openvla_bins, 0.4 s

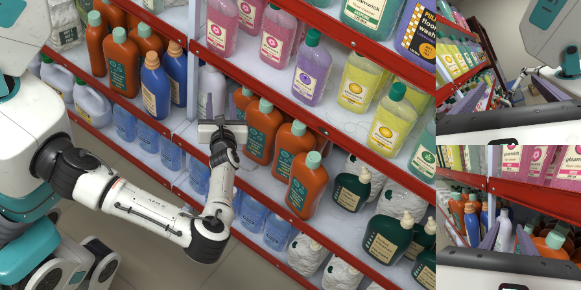R 7 -127 1913, -3 -66 75, 100 2 6, 47. L -395 -382 1555, 75 60 -28, -66 70 -27, 128. Camera 2397, 5 -56 -83

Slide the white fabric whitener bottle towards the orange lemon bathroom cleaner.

119 102 154 140 118 111 94 128 128 128 128 128 128 255
